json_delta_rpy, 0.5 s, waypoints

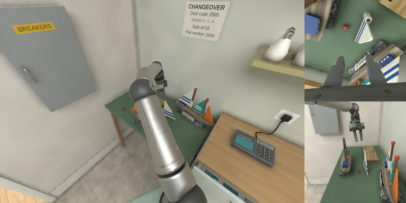R 642 -179 1065, -12 -24 -96, 90 -44 0, 36. Head -19 41. Camera 13 123 1607, 71 -24 -66, -32 -95 0

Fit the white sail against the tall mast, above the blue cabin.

{"arm": {"position": {"x": 24.7, "y": -38.4, "z": -68.4}, "rotation": {"roll": 14.0, "pitch": -6.6, "yaw": -25.0}}, "head": {"pan": -0.1, "tilt": 0.0}}
